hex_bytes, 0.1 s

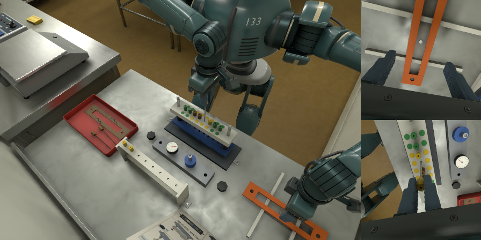R 49 484 422, -1 100 2, -63 1 -78, 11. L 272 628 151, -2 100 0, -63 -1 -77, 79. Base. Camera 730, -5 81 59, 100 6 0

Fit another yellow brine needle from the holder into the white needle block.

80380189B800800800FF2800800800800800800488800800800
